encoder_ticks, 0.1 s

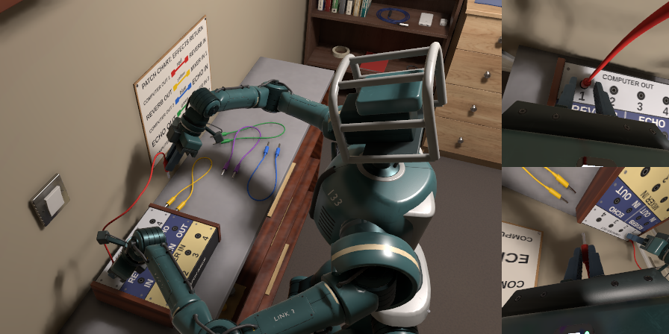R joints 79 42 -59 103 71 -84 26, 553 -141 223, 49 28 -82, -50 87 0, 13. L joints 81 31 -84 84 59 -62 43, 640 118 94, 57 -15 -81, -26 -96 0, 31. Torso joints 373. Base. Camera 222 737 1078, 9 -72 -69, -99 -11 -1
2943,2521,1378,3221,2852,1095,2341,13,2968,2406,1087,3000,2716,1344,2533,31,373,0,0,2048

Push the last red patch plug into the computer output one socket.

2943,2521,1378,3221,2852,1095,2341,0,2968,2407,1088,3002,2717,1343,2533,33,373,0,0,2048
